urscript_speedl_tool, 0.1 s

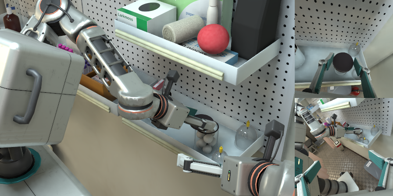R 120 615 645, -32 51 80, 94 28 19, 144. L 126 750 962, 65 59 48, 59 0 -81, 66. Camera 878, -2 58 82, 100 3 0

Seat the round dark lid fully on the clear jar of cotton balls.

speedl(in_tool([0.000, 0.000, 0.000, 0.00, 0.00, 0.00]), a=5) # right
rq_move(0) # right
speedl(in_tool([0.009, 0.010, 0.033, 0.00, 0.00, 0.00]), a=5) # left
rq_move(155) # left
